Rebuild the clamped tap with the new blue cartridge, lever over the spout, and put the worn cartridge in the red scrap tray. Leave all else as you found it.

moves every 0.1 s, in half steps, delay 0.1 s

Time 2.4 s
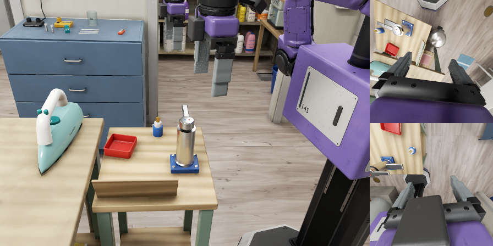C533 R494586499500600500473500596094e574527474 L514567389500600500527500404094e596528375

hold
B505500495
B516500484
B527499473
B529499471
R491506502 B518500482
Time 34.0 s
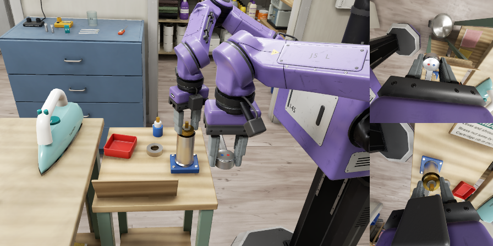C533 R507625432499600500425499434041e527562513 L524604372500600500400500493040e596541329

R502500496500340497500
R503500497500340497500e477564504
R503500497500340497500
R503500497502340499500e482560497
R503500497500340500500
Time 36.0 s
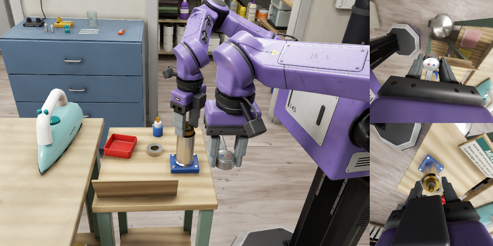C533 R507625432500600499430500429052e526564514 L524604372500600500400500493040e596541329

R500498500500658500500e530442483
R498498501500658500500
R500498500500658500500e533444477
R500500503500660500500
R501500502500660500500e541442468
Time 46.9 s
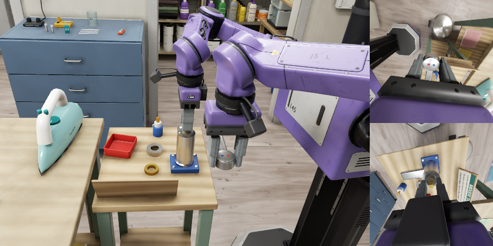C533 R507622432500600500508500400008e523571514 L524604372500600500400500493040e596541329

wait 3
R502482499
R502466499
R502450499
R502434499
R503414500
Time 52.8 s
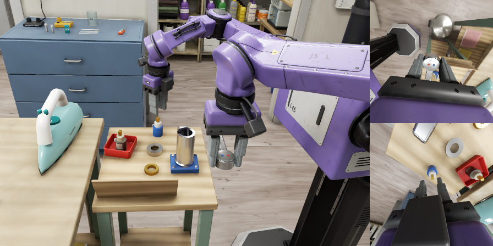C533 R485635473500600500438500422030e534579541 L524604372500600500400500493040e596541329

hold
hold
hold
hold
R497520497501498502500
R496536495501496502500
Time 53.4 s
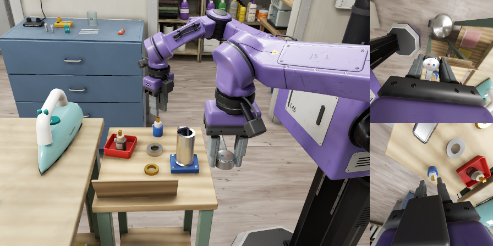C533 R485636473500600500438500422030e534579541 L524604372500600500400500493040e596541329

R496546495
R497540497e493520495
R499528498e497516500
R500516500e498514501
hold
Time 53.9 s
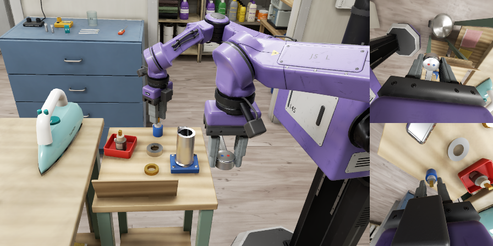C533 R484644472500600500439500420030e533583540 L524604372500600500400500493040e596541329

hold
hold
R500500500500500500470
hold
hold
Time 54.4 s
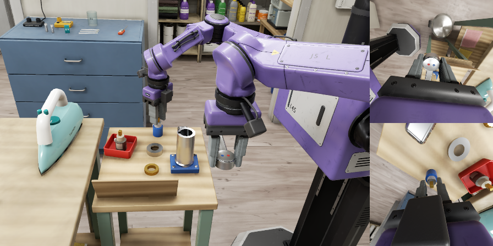C533 R484644472500600500439500421008e533583540 L524604372500600500400500493040e596541329

hold
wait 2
R502470499500496500500
R503440495500492500500
R513408476500482500500
R527398454500472500500
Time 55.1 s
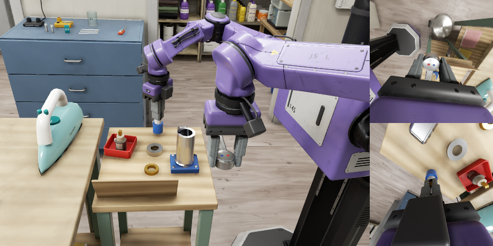C533 R484639472500600500441500419008e533582540 L524604372500600500400500493040e596541329

R542402428500460500500e486456462
R552412412500452500500e480458449
R558424401500448500500e475466440
R560428397500446500500
R560430394500446500500
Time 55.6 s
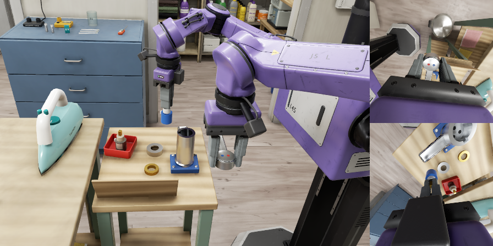C533 R494619454499600500471500404008e529571530 L524604372500600500400500493040e596541329

R560430397500448500500
R557436403499456498500
R550448413499464498500
R538480434499472498500e489490447
R527510454500480500500e488508463
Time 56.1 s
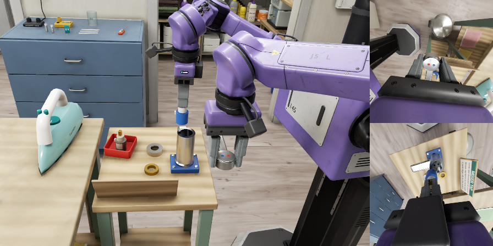C533 R505607435500600500502500400008e526563515 L524604372500600500400500493040e596541329

R513526476
R505526490
R502520499
R501512502
R501508502
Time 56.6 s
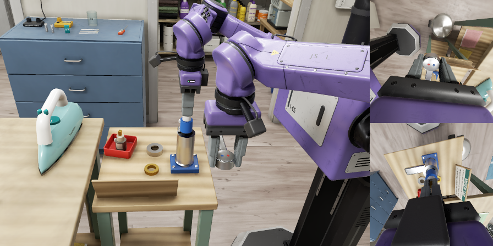C533 R507612432500600500507500400008e525566513 L524604372500600500400500493040e596541329

hold
hold
R500500500
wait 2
R501500502500498500500
R501502502
R500506503499498498500
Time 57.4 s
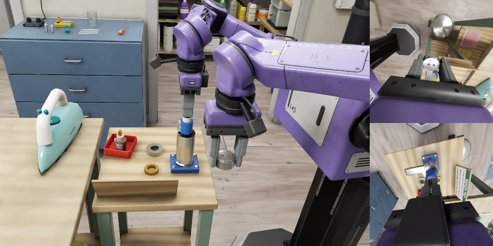C533 R507612432500600500507500400008e525566513 L524604372500600500400500493040e596541329

R500510503
R501512502
R501514502
R500514500
R500516500
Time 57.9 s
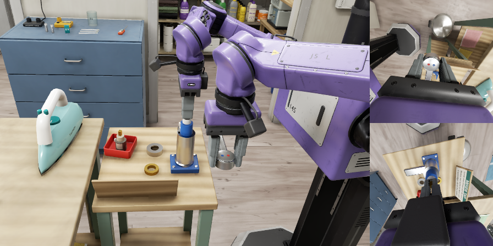C533 R507614432500600500508500400008e524568514 L524604372500600500400500493040e596541329

R500518500
R500520500
R500520500
R500520500
R500520500
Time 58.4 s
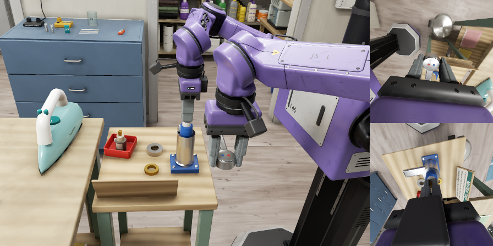C533 R507617432500600500507500400008e524569514 L524604372500600500400500493040e596541329

R500522500
R500522500
R500522500
R500520500
R500520500e494516500
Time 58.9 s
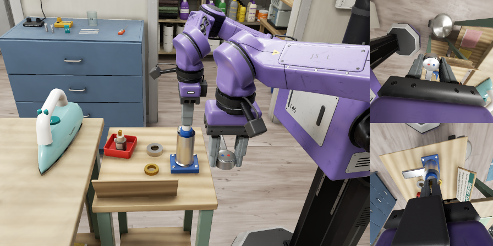C533 R507620432500600500507500400008e524570514 L524604372500600500400500493040e596541329

R500520500
R500522500
R500522500
R500518500
hold
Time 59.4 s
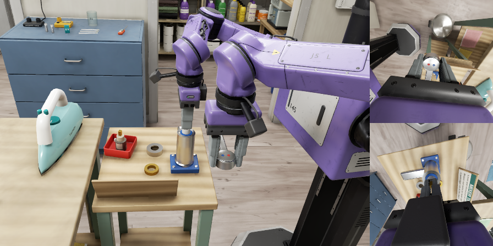C533 R507622432500600500507500400008e523572514 L525603372500600500400500493040e596541329

R500516500
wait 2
R500508500
R500502500500500500522
R500500500
hold
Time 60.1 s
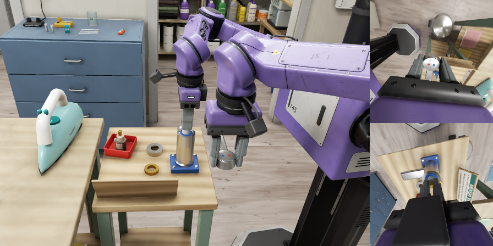C533 R507623432500600500507500400028e523572514 L524604372500600500400500493040e596541329

hold
R503492500
R500474500
R497454500500498500500
R486448496500496500503
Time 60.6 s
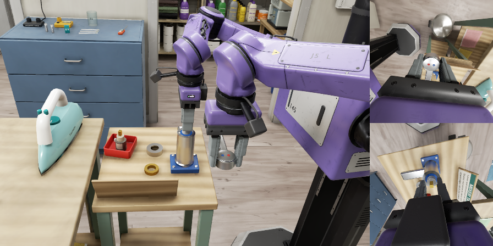C533 R507620432500600500507500400030e524570514 L524604372500600500400500493040e596541329

R472464492500492500509e499494483
R447502484500484500500e487522472
R425540477502478499509e478550461
R409572472500472500500e474564454
R406590472500468500509e477574454
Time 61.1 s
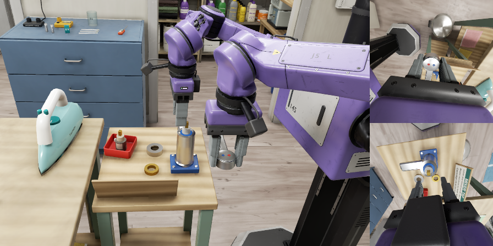C533 R500617430500600500515500401048e522571510 L524603372500600500400500493040e596541329

R418604475498466501500e481578459
R434612480498466501503e485582463
R456610488498472501500e489574475
R474600493498480501500e494560487
R487574498500488503500e496542493
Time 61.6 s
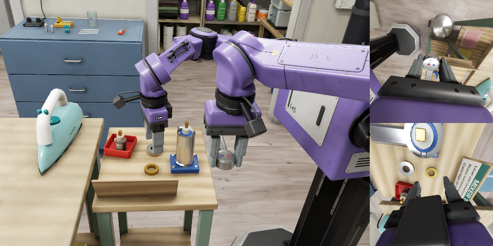C533 R484637425501600500536500407060e518587502 L524604372500600500400500493040e596541329

R496548498e499528498
R499524498
R500514500
hold
hold
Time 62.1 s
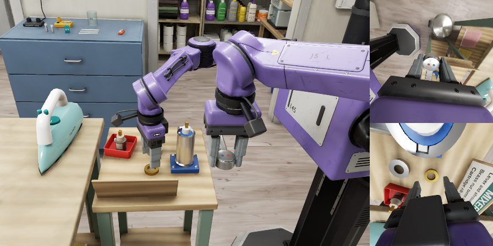C533 R482647425500600500541500409060e518593501 L524604372500600500400500493040e596541329

hold
hold
R503520500
R504540502
R504552502
R501546502
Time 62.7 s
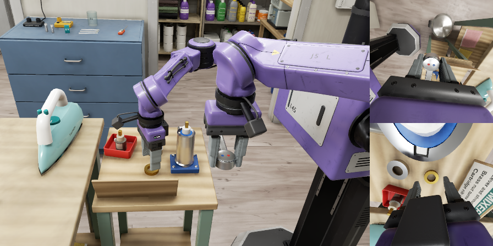C533 R483651425500600500541500409060e518595501 L524604372500600500400500493040e596541329

R501532502
R500518500
hold
hold
hold
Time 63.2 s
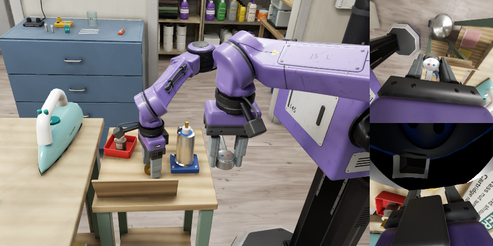C533 R483657425500600500541500409060e518597501 L524604372500600500400500493040e596541329

R502500499499500498460
R502500499499500498460
R500500500500500500460
R501500502500500500490
R501500502500500500490
R500500500500500500490
R500500500
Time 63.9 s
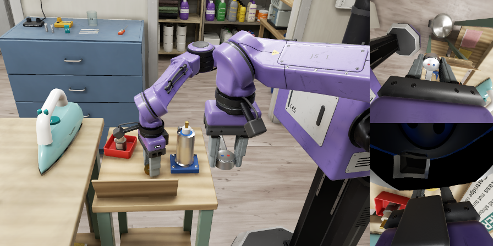C533 R483657425500600500541500409040e518597502 L524604372500600500400500493040e596541329

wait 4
R501472502500496500500e500494503
R503442500500488500500e498478501
R510404502500476500500e501460507
R517382504500462500500e500450506
R529370510502452499500e503440513
